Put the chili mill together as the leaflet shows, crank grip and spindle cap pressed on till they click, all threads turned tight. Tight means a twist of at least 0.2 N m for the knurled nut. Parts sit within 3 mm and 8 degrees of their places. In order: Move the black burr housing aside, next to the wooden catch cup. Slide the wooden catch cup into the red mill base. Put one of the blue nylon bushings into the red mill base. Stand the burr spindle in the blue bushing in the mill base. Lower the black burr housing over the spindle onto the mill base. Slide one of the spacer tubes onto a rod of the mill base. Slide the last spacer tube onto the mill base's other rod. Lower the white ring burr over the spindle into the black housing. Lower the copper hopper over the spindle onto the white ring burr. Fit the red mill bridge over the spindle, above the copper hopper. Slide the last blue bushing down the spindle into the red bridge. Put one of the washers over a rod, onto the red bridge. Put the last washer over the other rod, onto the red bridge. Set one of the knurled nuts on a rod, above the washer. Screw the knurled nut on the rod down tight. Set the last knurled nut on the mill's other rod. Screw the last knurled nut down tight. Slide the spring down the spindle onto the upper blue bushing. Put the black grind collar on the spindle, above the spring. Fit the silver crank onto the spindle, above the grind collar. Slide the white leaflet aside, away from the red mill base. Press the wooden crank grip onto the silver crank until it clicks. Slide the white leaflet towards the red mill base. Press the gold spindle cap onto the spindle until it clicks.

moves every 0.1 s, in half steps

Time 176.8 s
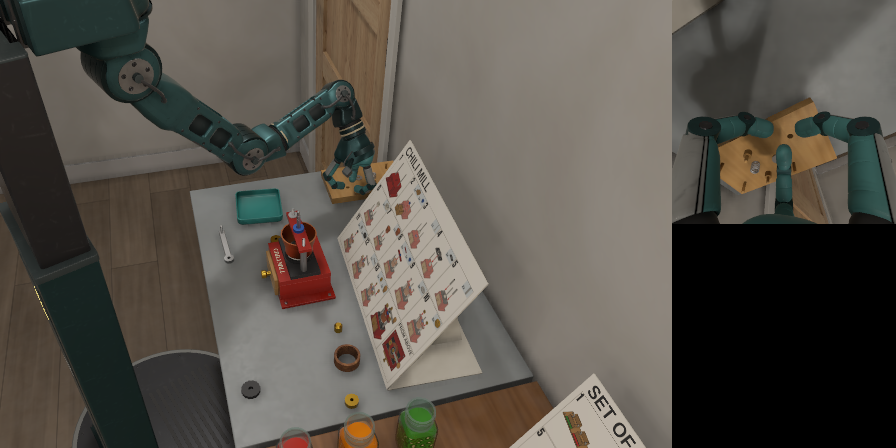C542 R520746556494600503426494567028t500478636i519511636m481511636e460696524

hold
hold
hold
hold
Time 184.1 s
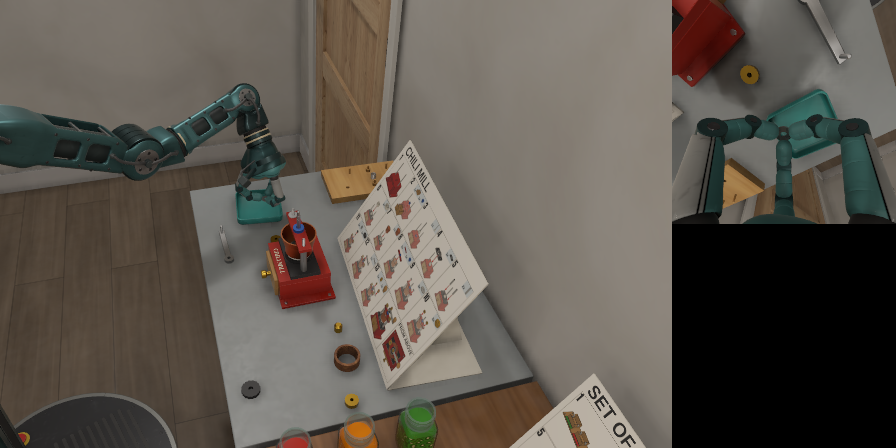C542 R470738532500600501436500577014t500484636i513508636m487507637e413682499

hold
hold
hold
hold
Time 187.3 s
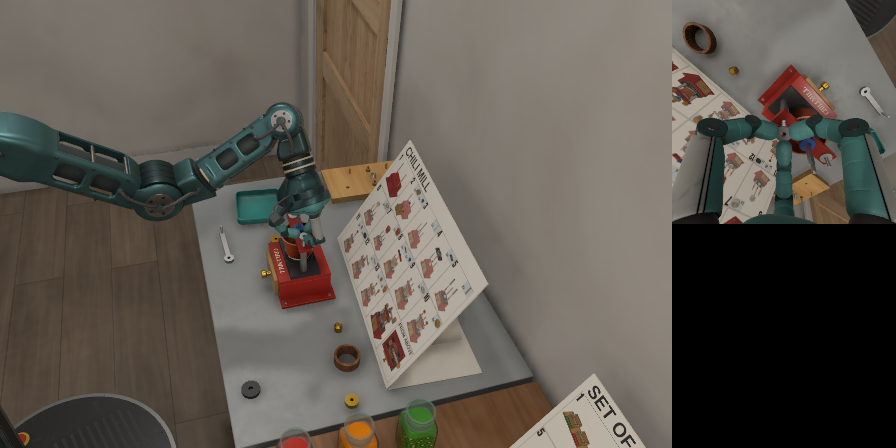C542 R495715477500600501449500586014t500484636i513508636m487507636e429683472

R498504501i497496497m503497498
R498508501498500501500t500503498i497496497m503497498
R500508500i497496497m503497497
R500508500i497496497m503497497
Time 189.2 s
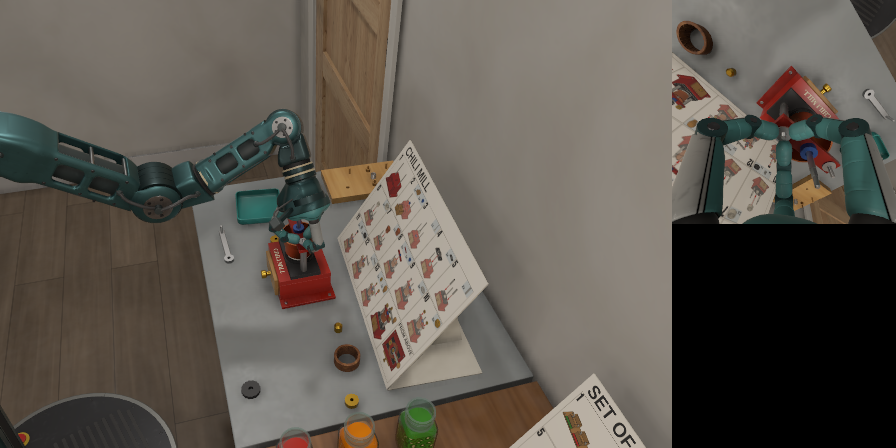C542 R495719477500600500448500586014t500484636i513508636m487507636e428684472

R500514500i498497498m502497498
R500510500502500499500i498497498m502497498
Ri498497498m502497498
Ri498497498m502497498
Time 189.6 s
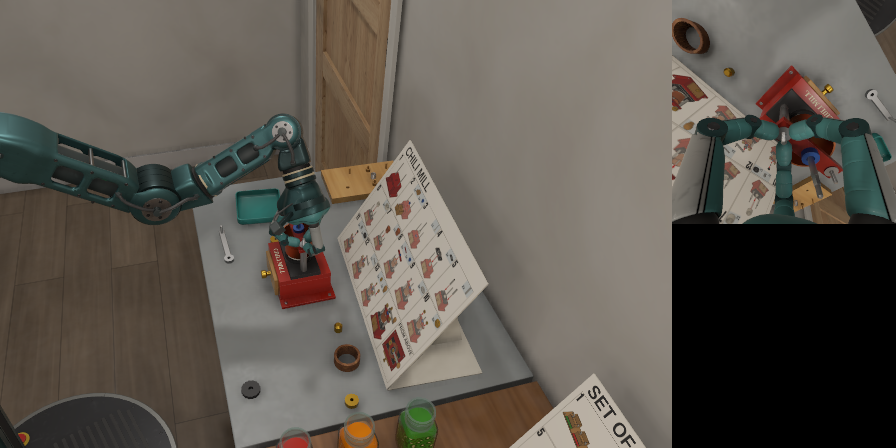C542 R495721477500600501449500586014t500484636i513508636m487507636e427685471

Ri497496498m502497498
Rt500502499i498497499m501498499
Rt500501500i499499500m500499500
Rt500499500i501500500m499500500
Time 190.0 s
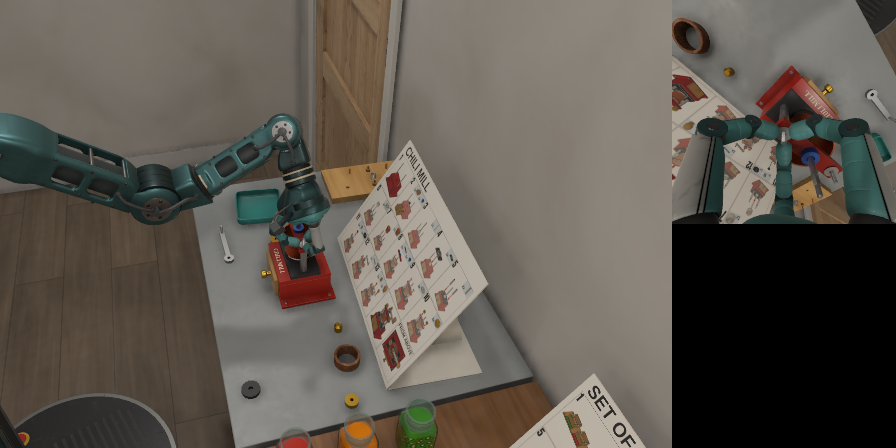C542 R495720477500600501448500586014t500484636i513508636m487508636e427685471

Rt500498500i501501500m499501500
Rt500497500i502501500m498501500
Rt500494500i505503500m494503500
Ri505503500
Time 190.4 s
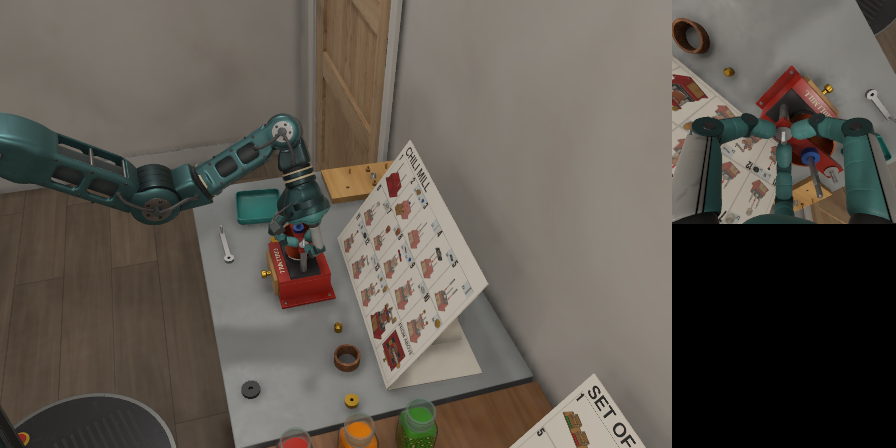C542 R495721477500600501448500586022t500480636i516509636m484510636e427685471

hold
hold
hold
R498498501
R498488501
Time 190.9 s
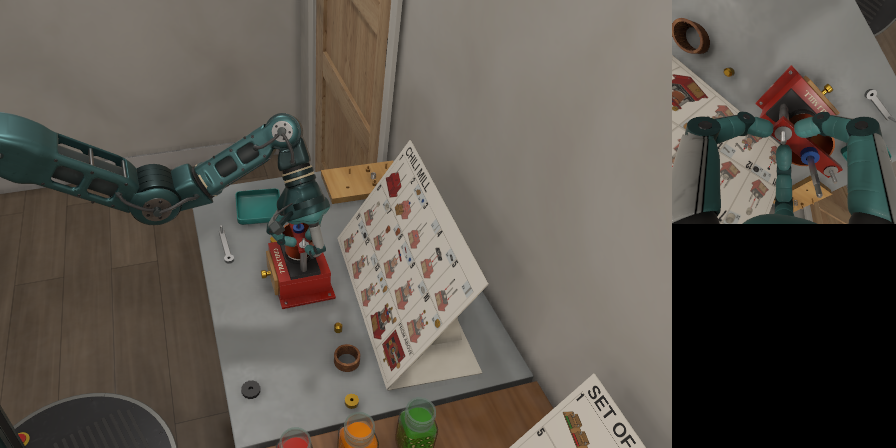C542 R495720477500600501448500586028t500477636i519511636m481511636e427685471

R500476500
R500472500
R500476500
R500486500
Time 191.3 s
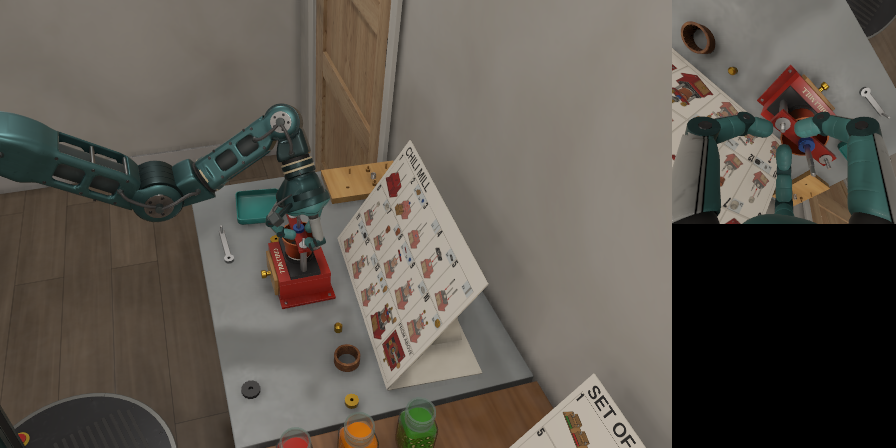C542 R495715477500600501448500586028t500477636i519511636m481511636e428684472

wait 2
Rt500500501
Rt500493507i506504507m494504507
Rt500475516i523513516m477513516
Rt500458516i538522517m462522517
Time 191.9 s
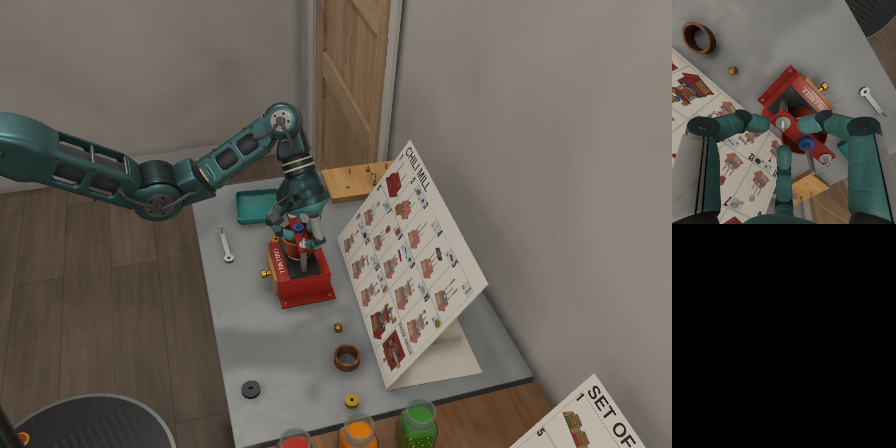C542 R495715477500600501448500586046t500468645i527516645m473516645e428683472

Rt500453508i544526508m456526508
Rt500468501i530517501m470517501
Rt500480498i518510497m482510497
hold
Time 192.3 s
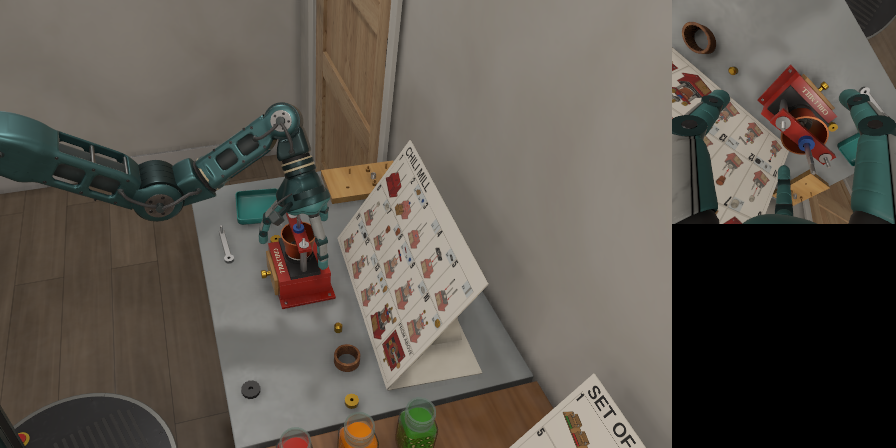C542 R495715477500600501448500586144t500420653i570540653m430540653e428683472

hold
Rt500498500
hold
R500496500t500506500i497499500m503498500
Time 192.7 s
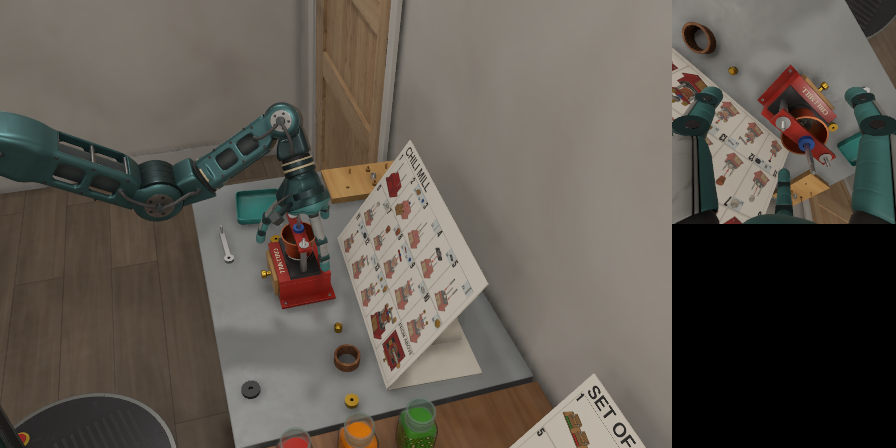C542 R495715477500600501448500586148t500415653i573542652m427542652e428683472

R506478500499498498500t500512500i493496500m508496500
R513454500499498496500t500511499i490494500m511494500
R516432503498496494500t500509500i490494500m510494500
R515420507496494495500t500506500i490494500m510494500
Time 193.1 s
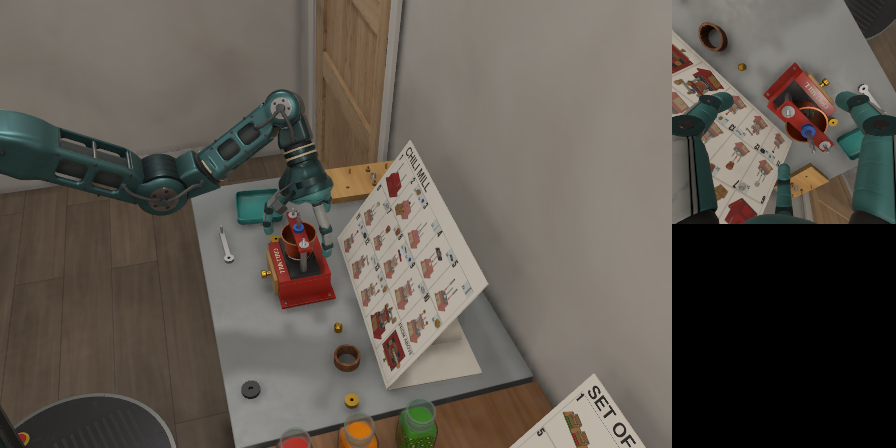C542 R497706477503600500447502585127t500428653i562536653m438536653e431679473

R513412512496494495500t500505500i490494500m510494500
R509408518498492494500t500505500i490494500m510494500
R503406526498488494500t500506500i490494500m510494500
R499408532498486494500t500507500i490494500m510494500
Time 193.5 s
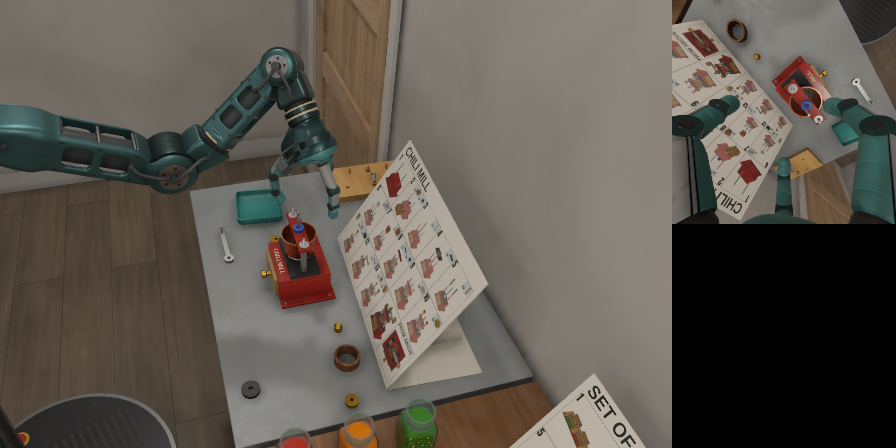C542 R499686480507600498442506581103t500435653i550529653m450529653e436669477

R492418546499484496500t500508500i490494500m510494500
R486428561499480496500t500509500i490494500m510494500
R481446573496476495500t500509500i490494500m510494500
R475466582497474497500t500509500i490494500m510494500
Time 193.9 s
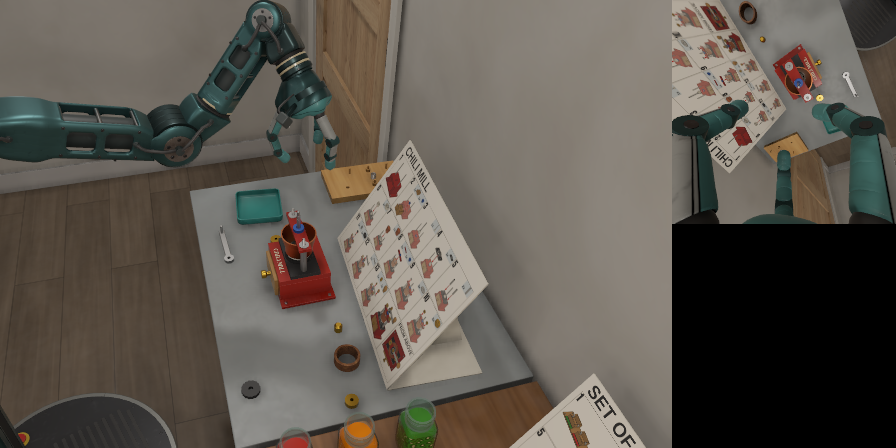C542 R497671493511599497431509572078t500446653i538522653m462522653e436661486

R476500584497474499500t500509500i489494500m511494500
R479532581497476499500t500512500i489494500m511494500
R484562566498482501500t500512500i491495500m506497500
R487578552499488503500t500513500i495497500m505497500
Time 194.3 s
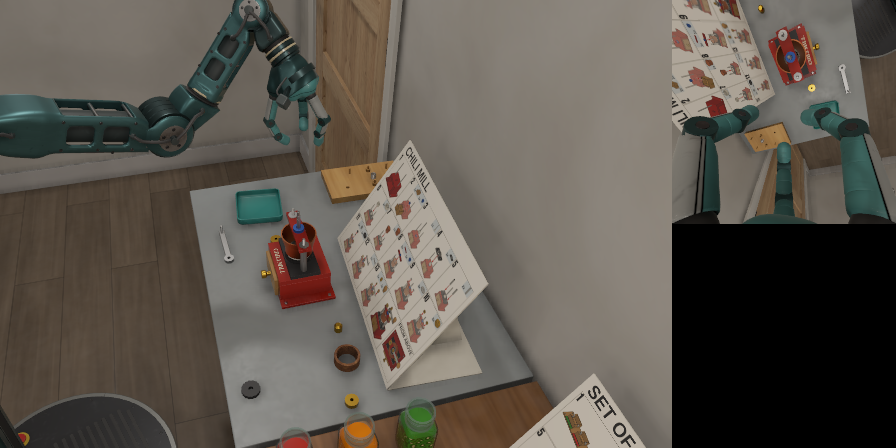C542 R492676509512599497420511558050t500460653i526515653m474515653e430664494

R490590536499490503500t500513500i497498500m503498500
R489592528499494503500t500502499i496498499m504498499
R488594519501496504500t500504498i492495497m508495497
R487594516501496504500t500502500i499500500m501500500
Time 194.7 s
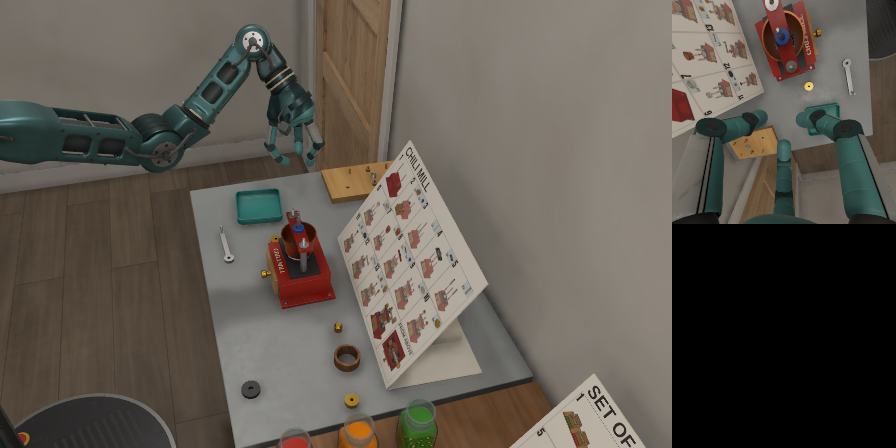C542 R490696516509600497416510554036t500469652i521512652m479512652e424674494

R486596509501498504500t500506499i497499499m503498499
R482594504501500504500t500506499i497498499m503498499
R479594501501500504500t500502501i503502501m497502501
R478592500502500506500
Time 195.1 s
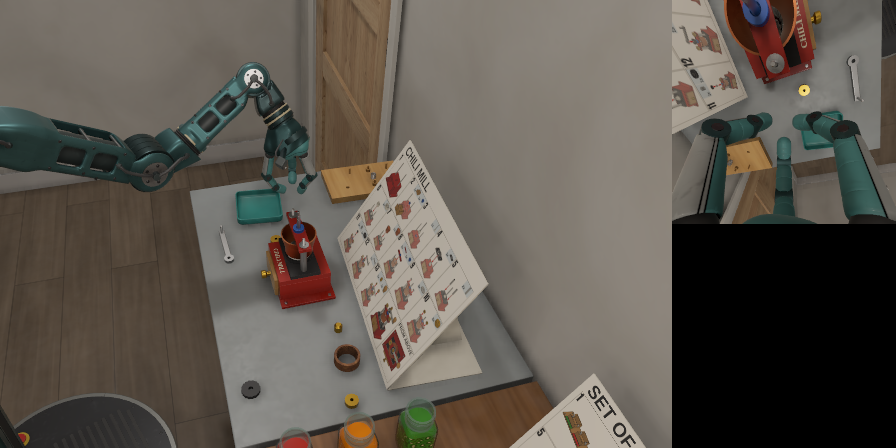C542 R486716517506600497416507553028t500475651i518511651m482511651e418684491

R477586496502502506500
R476580494501502504500
R479570495501502504500
R481560494501502504500
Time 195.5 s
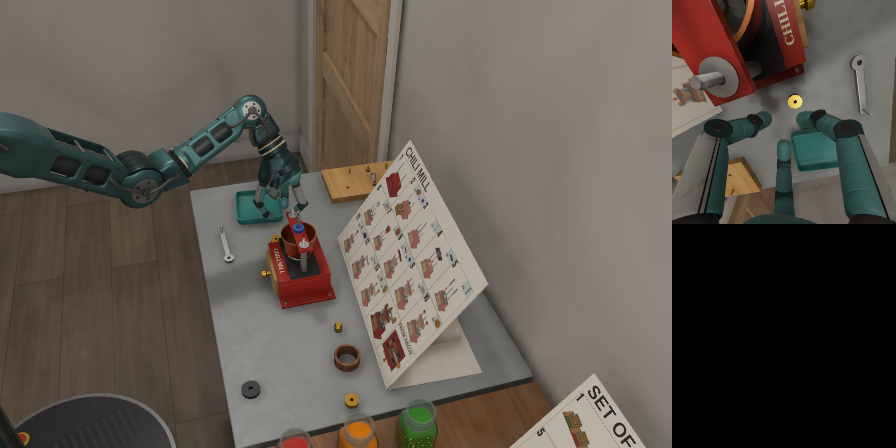C542 R481734516502600498416503554035t500474653i523513652m477513652e413690488

R483550494
R483544494503500503500
R487538494
R492532496
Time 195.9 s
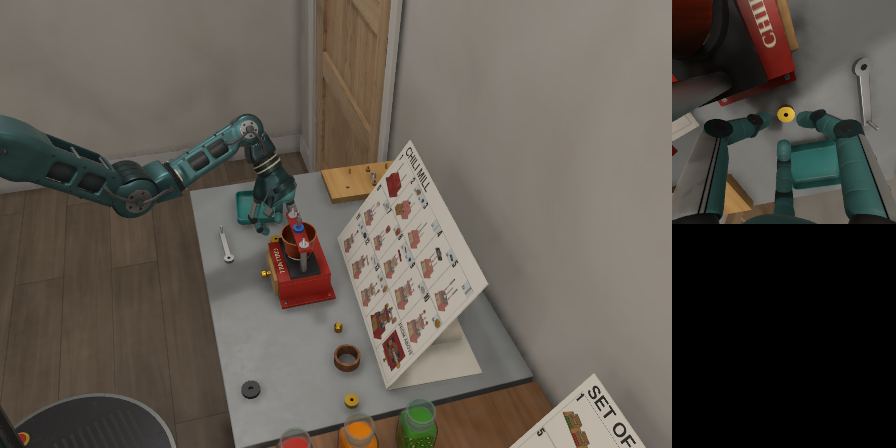C542 R477744515500600500416500555036t500474653i523513652m477513652e410694485

R497520499
hold
hold
hold
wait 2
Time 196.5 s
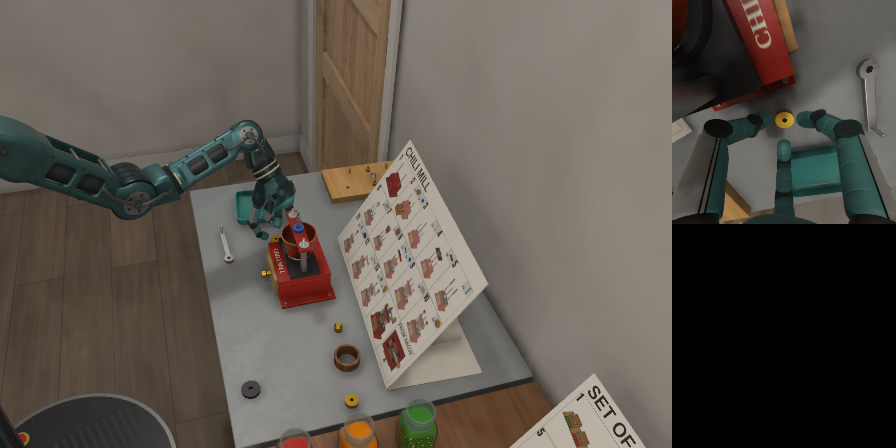C542 R477746515500600500416500555036t500474653i523513652m477513652e410695485

hold
R500512500
R500524500498502501500
R497530499
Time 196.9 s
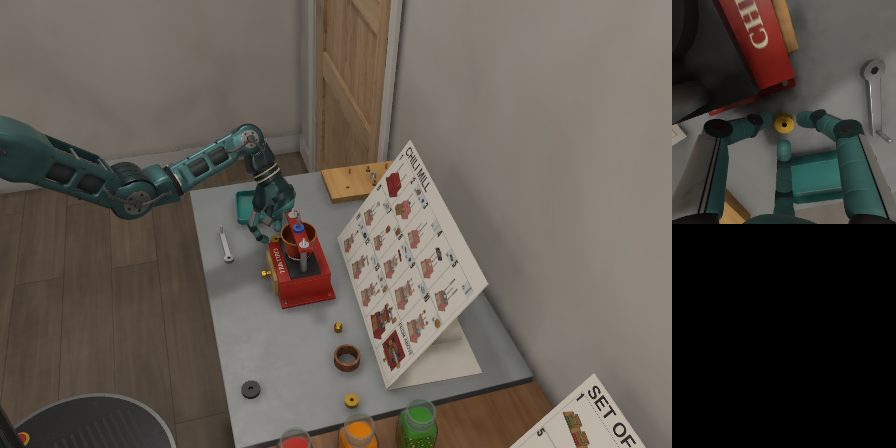C542 R477750515500600499417500556036t500474653i523513653m477513652e410695485

R500524500500500500500
R500514500
R500504500
hold
hold
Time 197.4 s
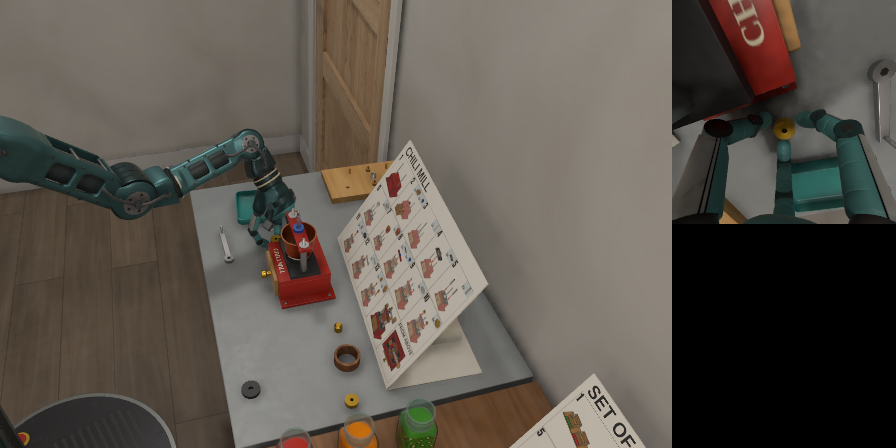C542 R477752515500600500417500555035t500474653i523513653m477513652e410695485

Rt500506500i496497500m504498500
hold
Rt500506500i495497500m504497500
Rt500506500i495497500m504497500
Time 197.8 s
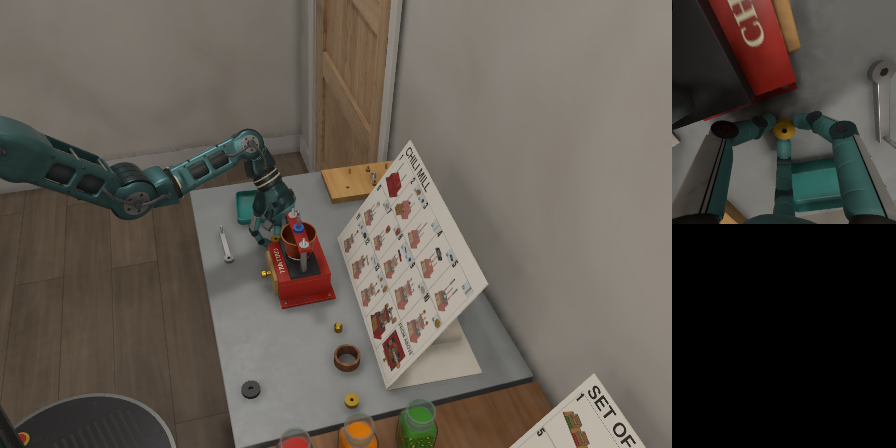C542 R477752515500600499417500555025t500480653i518511653m481511653e410695485

Rt500506500i495497500m504497500
Rt500501499i499500500m504497500
Rt500504498i496498498m503498498
Rt500508496i490495495m508495495
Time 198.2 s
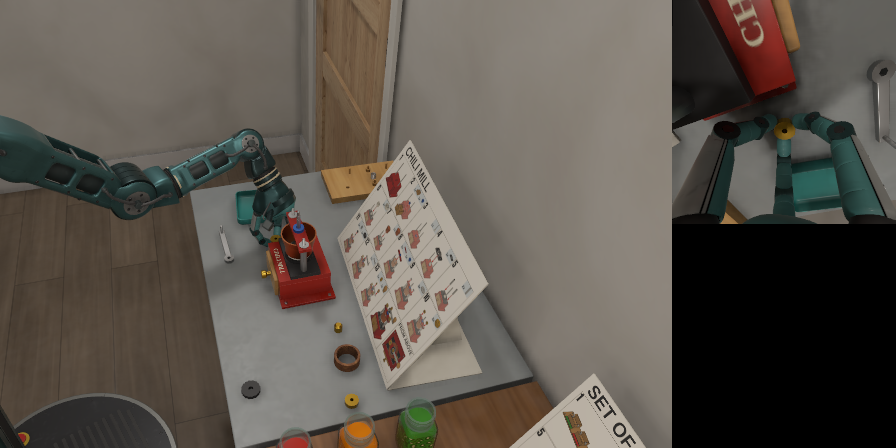C542 R477752515500600499417500555022t500482653i517510653m483510653e410695485

Rt500513494i486492492m512493493
Rt500513494i485491492m513492493
R503488501
R506468504
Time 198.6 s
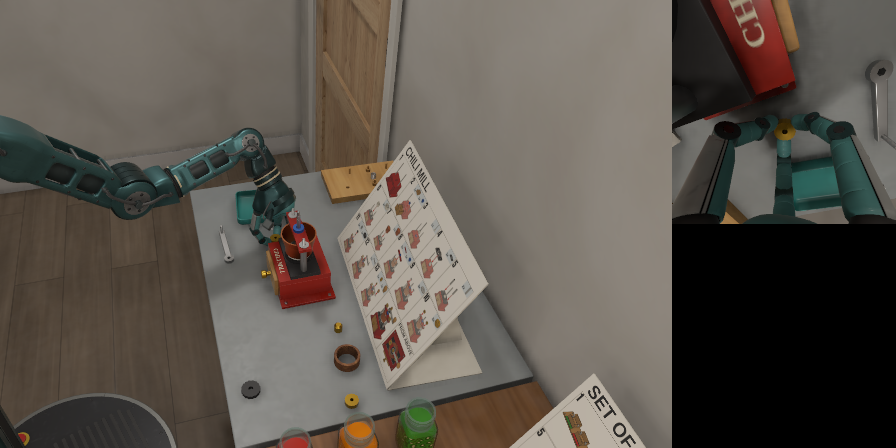C542 R477750515500600499417500555020t500483652i516509652m484509652e410695485

R513446506499500498500
R519432506499498496500
R521422505499498496500
R521414505499498496500
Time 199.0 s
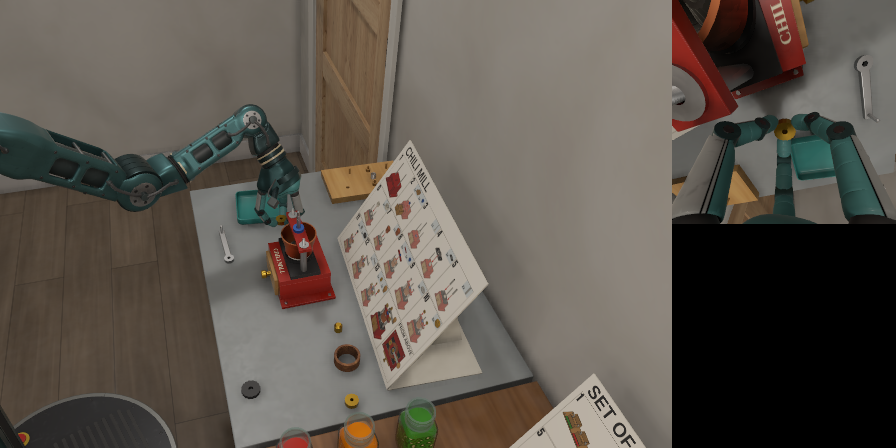C542 R481735516502600499416503555020t500483652i516509652m484509652e413691487

R518408504497498497500
R518398502497496499500
R513390500499494498500
R508386493500492500500
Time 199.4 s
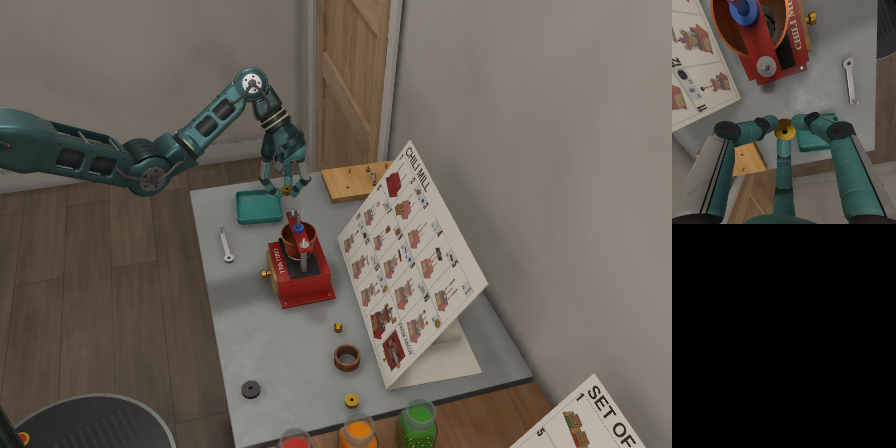C542 R484713517504600498414505551020t500483652i516509652m484509652e418684490

R506386483501484502500
R505392468501472504500
R508430452500458506500
R515490437498444507500
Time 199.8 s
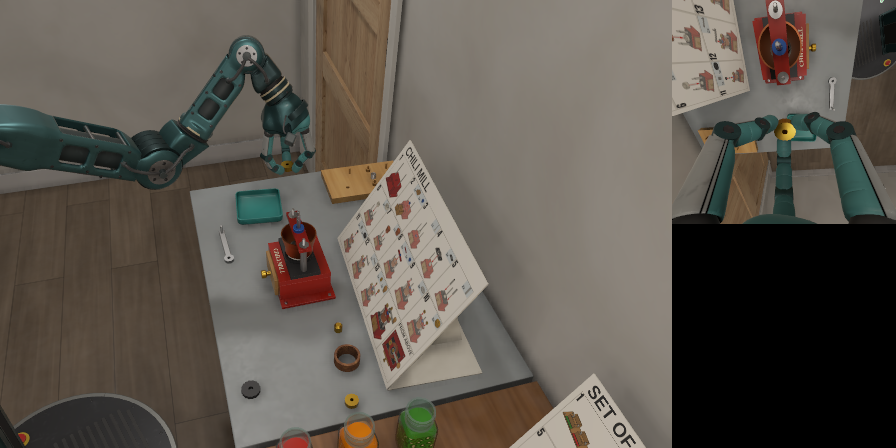C542 R486695509502600499404502529020t500483652i516509652m484509652e424679489

R517540436498442505500
R515566448501452502500
R510566469503468501500
R504552488
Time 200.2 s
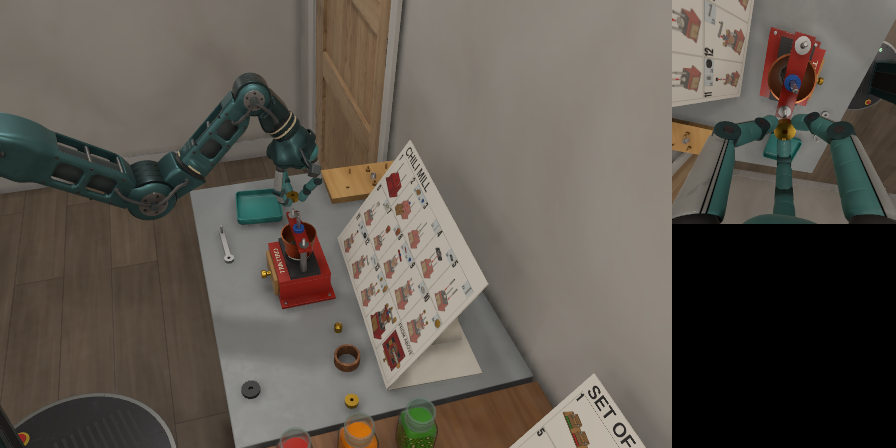C542 R489707499500600499400500498020t500483652i516509652m484509652e423687477

R499532498500496500500
hold
hold
hold
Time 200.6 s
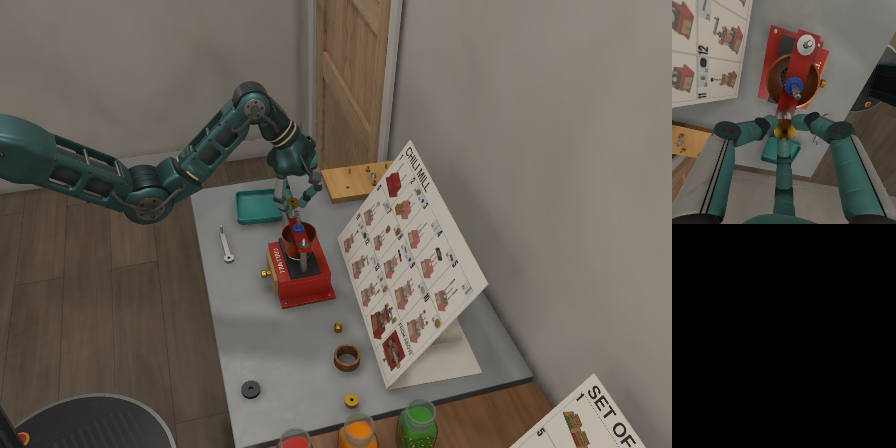C542 R489710499500600499400500497020t500483652i516509652m484509652e421689476

hold
R500500500
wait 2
R500502500
R502506499
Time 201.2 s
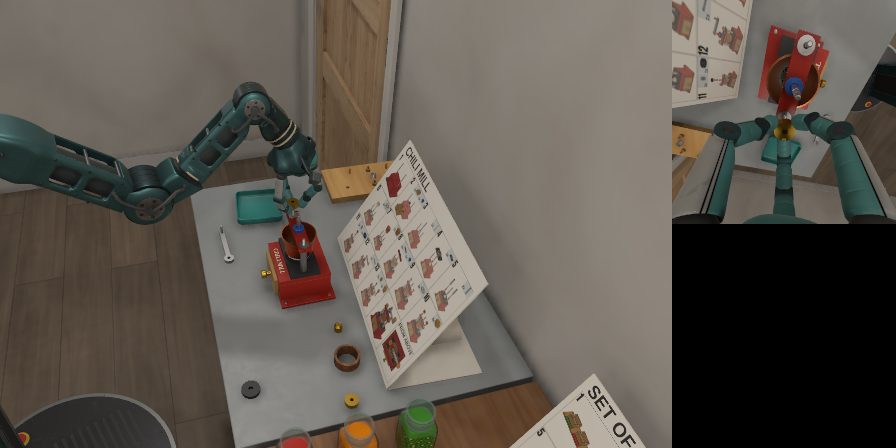C542 R489711499500600499400500498020t500483652i516509652m484509652e421690476

R501506497
R499506498
R500508500
R500508500
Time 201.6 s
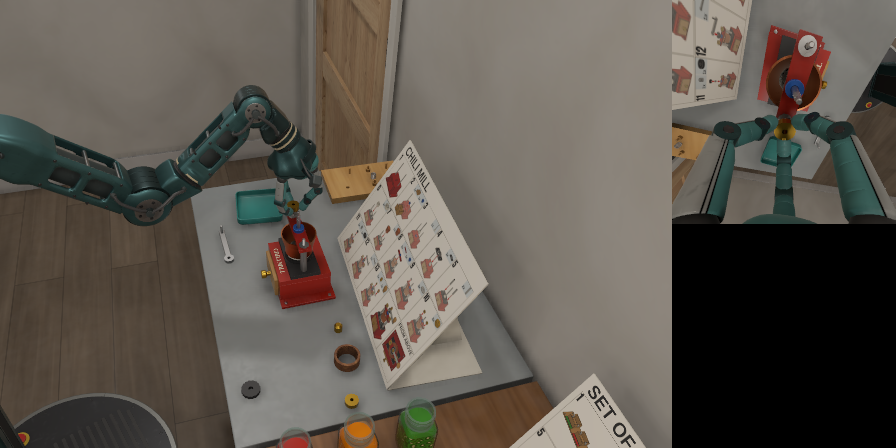C542 R489712499500600499400500498020t500483652i516509652m484509652e421690476

hold
hold
R500500500
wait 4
R500504500
R500508500
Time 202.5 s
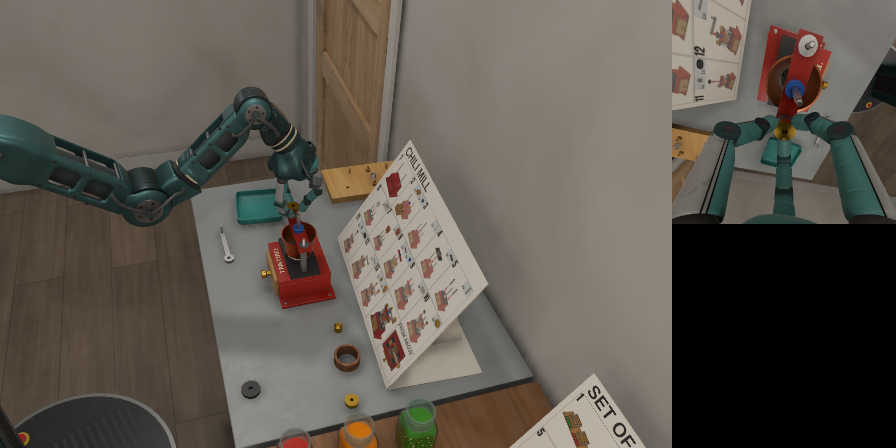C542 R489713499500600499400500498020t500483652i516509652m484509652e420691476

R498512501
R500510500
R500506500
hold
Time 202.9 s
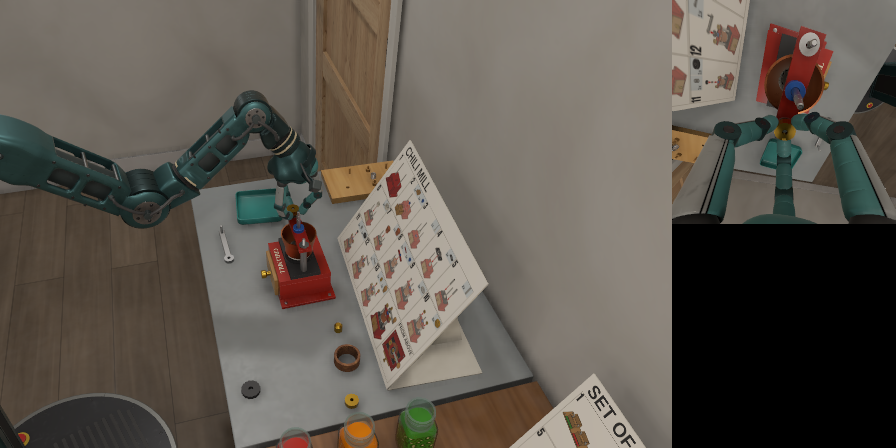C542 R489715499500600499400500498020t500483652i516509652m484509652e420691475

hold
R500502500500524500500
R500502500502548499500
R500502500502558499500
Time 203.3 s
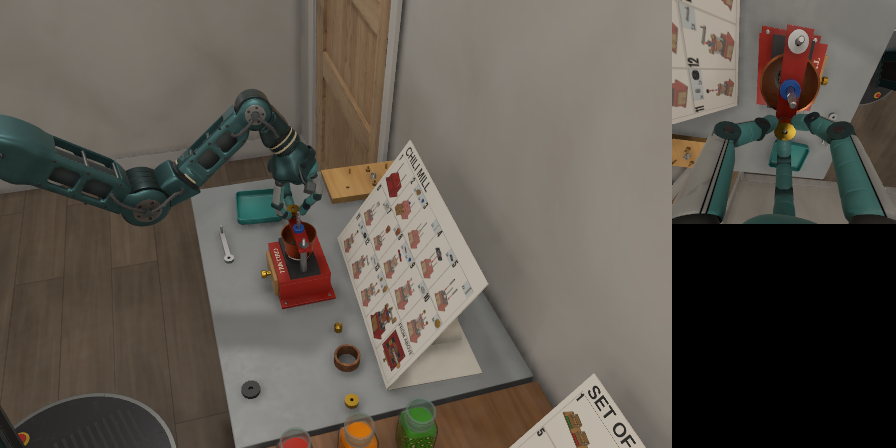C542 R489715499500600500401500515020t500483652i516509652m484509652e420691477

R500502500500556500500
R501502502498536501500
hold
hold
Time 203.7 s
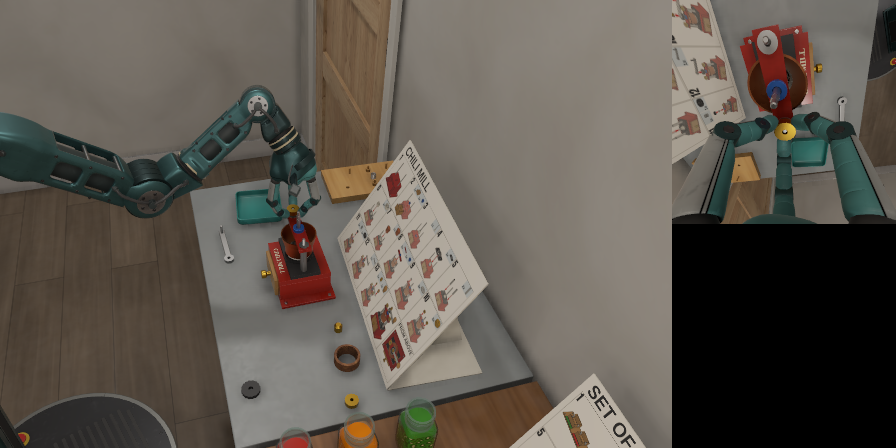C542 R489715499500600500409500540020t500483652i516509652m484509652e421688479

Rt500508497i489493495m510495495
Rt500503499i496498499m504498499
Rt500499500i501500500m499500500
Rt500499500m499501500
Rt500498500i501501500m498501500
Ri502501500m498501500
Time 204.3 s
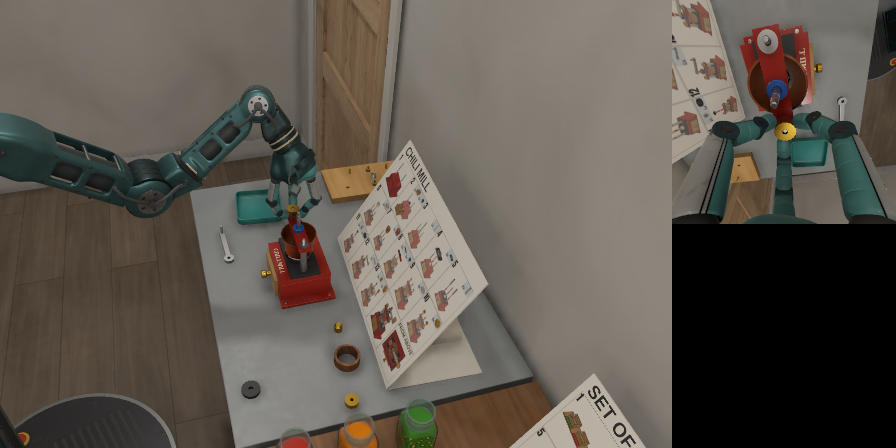C542 R489715499500600499408500540025t500480653i519511653m482510652e421688480

Rt500493500i505503500m495503500
Rt500490499i509505499m492505500
Ri507504499m494504500
Rt500495500i504502500
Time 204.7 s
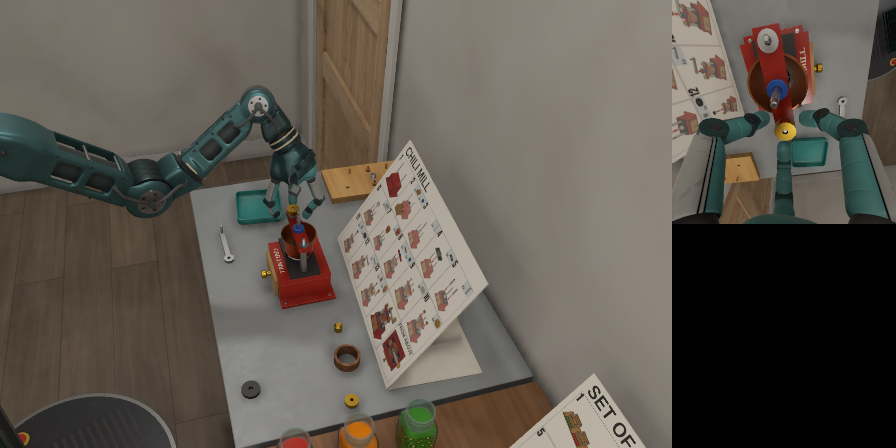C542 R489715499500600500408500540042t500471652i526515652m475514652e421688480

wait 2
R497500499
R487502499
R479504495
R485502478
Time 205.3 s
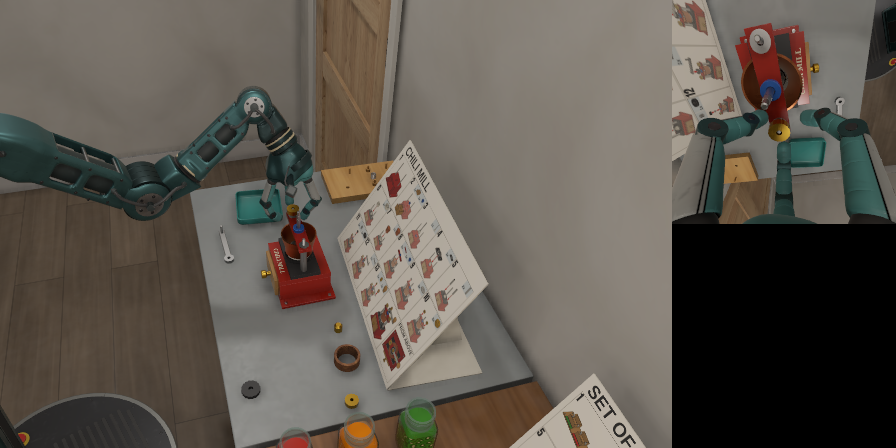C542 R486716499500600500408500540044t500470653i527515652m474515652e419690479

R499500464
R527500475
R545502496
R548500520
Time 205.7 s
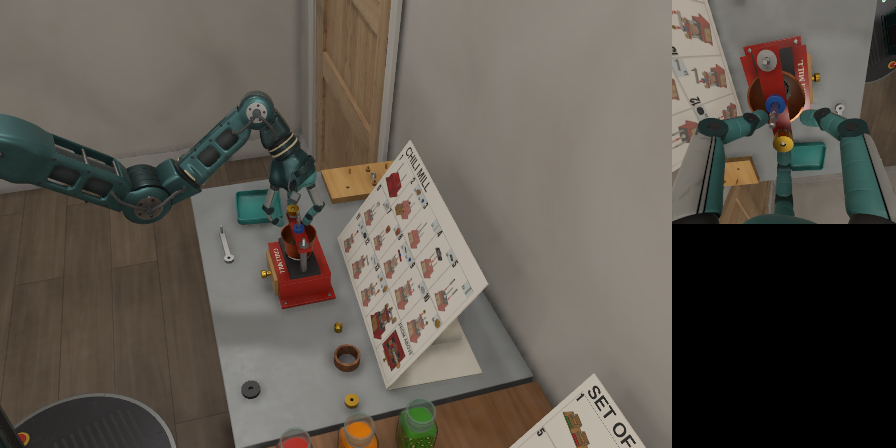C542 R490715495500600500408500540048t500470653i527515652m469518653e421689477

R532502539m507496499
R502500551m503498500
R474498546m501500500
R453498535i495497499
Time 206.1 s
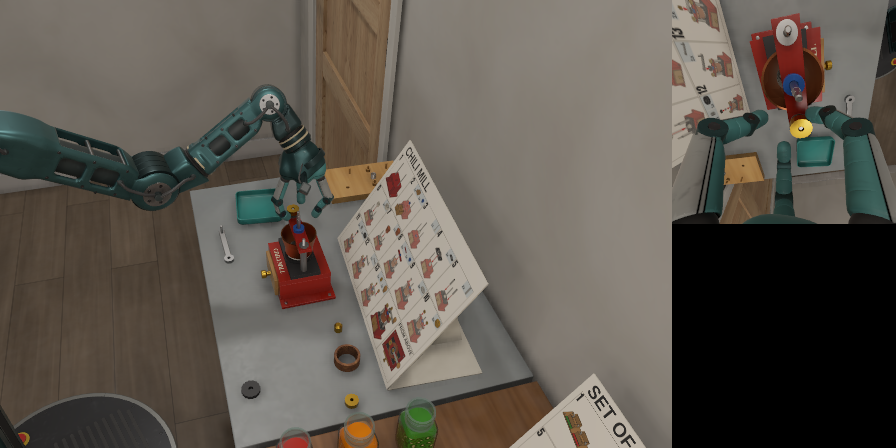C542 R492716502499600499408500540048t500470653i533519654m475515653e423685482

R448500511i492495498
R456502480i496498499
R475502456i499500500
R495504440m499500500
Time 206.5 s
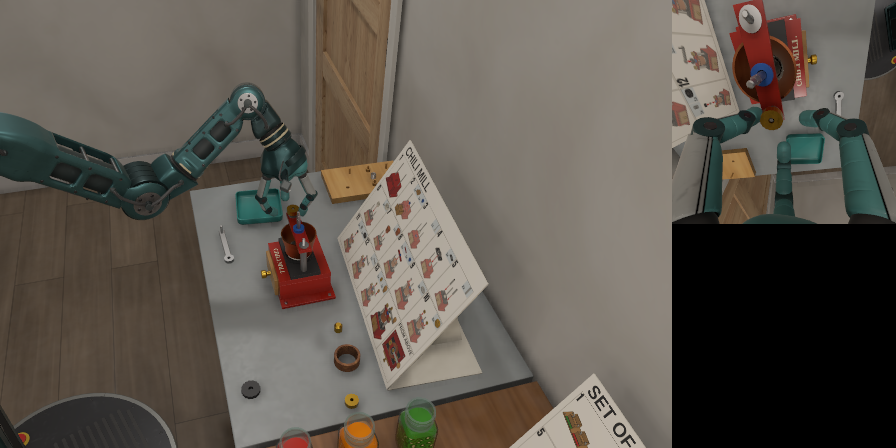C542 R484716501501600500408501540047t500463654i526515652m474515652e417692480

R516500447t500508498
R539496473
R552500497
R551502522t500497501
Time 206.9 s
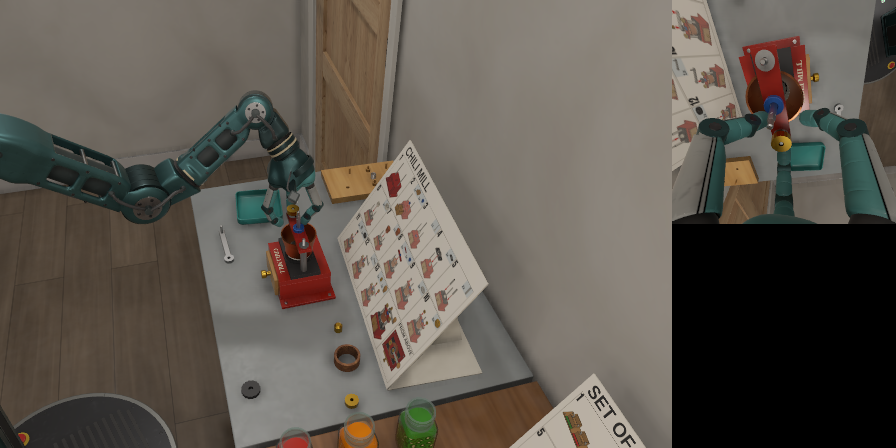C542 R490715495500600500408500539046t500472652i526515652m469518654e421689477

R536502538t500498501m506496499
R503500548m503498499
R473498547t500499500m501500500
R452498537
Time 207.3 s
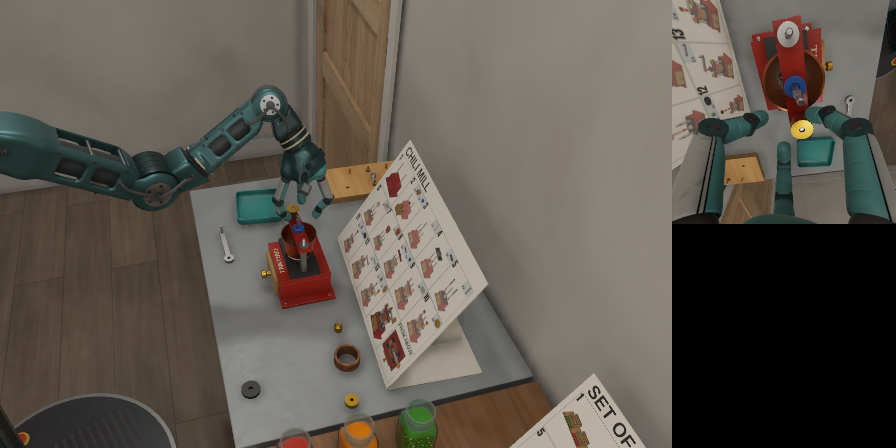C542 R492716502499600499408500540048t500470653i532519654m474515652e423685482

R448500515i492496498
R456502480i497498499
R474502452
R496502437
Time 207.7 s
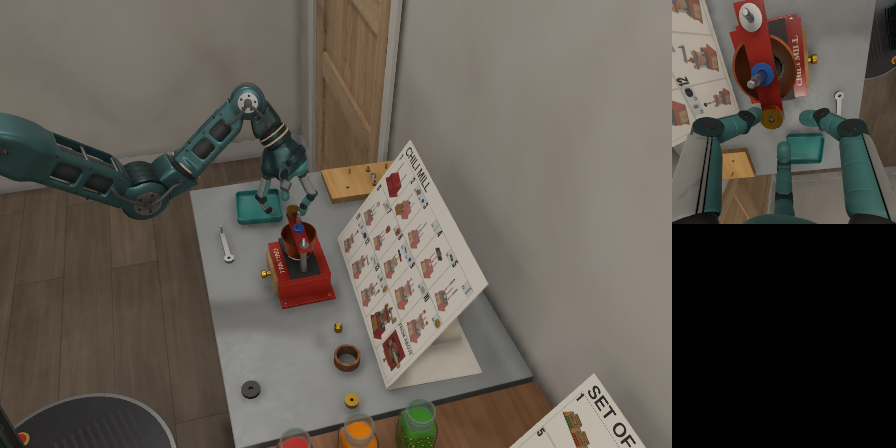C542 R484716501501600500408501539048t500463654i526515652m474515653e417692480

R516500447t500508498i501500500
R540496475
R551500498
R551502522t500497501
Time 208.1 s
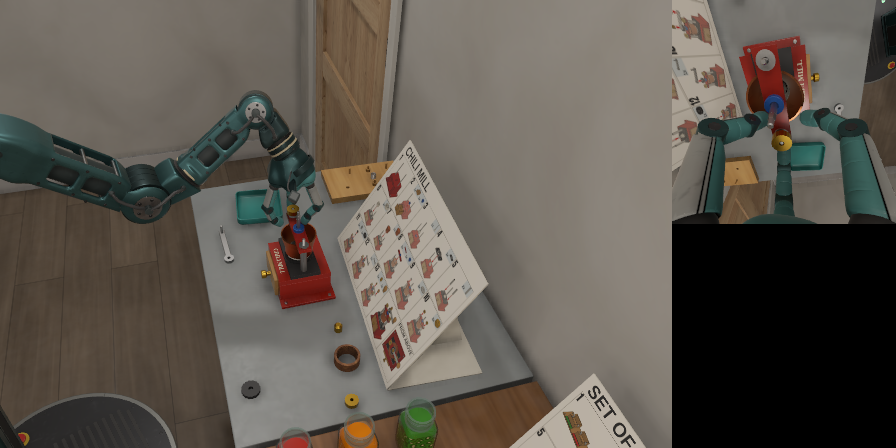C542 R490715495500600500408500539046t500472652i526515652m469518654e422689477

R536502538m506497498
R503500548
R472498545m501500500
R449498536i495497499
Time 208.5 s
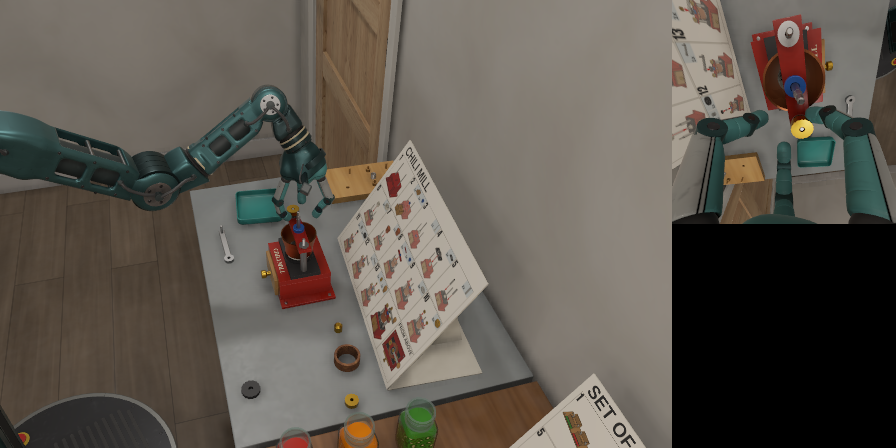C542 R492716502499600499408500540048t500470652i533519654m474515652e423685482

R446500516i492495498
R456504480i496498499
R476502453i499500500
R496502437
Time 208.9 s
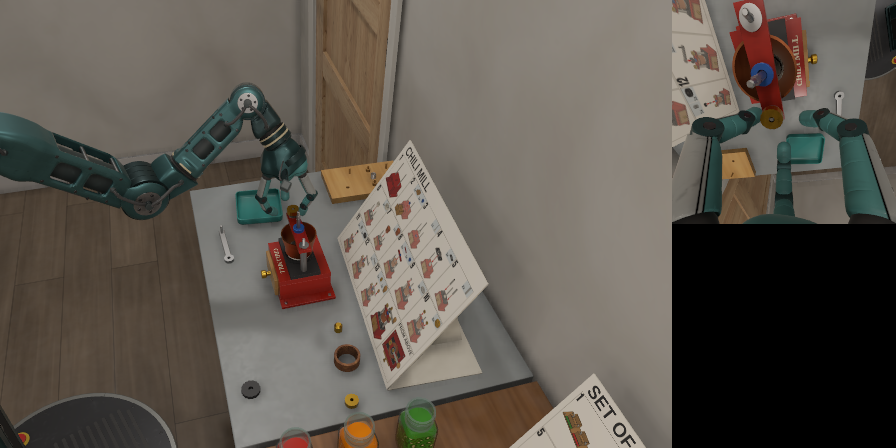C542 R484716501501600500408501539048t500463654i525515652m474515653e417692480

R516500445t500508499
R539498473
R551500500t500499500
R551502522t500496501
